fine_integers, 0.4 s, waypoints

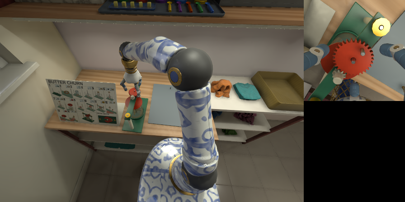R 466 294 214, 3 2 -100, 6 -100 -2, 89, tips 0 -52 147, 46 26 147, -45 26 147. Base. Camera 13 157 737, 58 4 -81, 7 -100 0
46604,29449,21394,-31211,-867,-403,8871,0,-5214,14660,4556,2645,14692,-4512,2633,14678,0,0,0

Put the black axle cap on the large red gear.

45987,24529,23221,-31200,-2481,-177,5791,0,-3476,14666,3167,1819,14694,-3124,1810,14681,-4,4,0
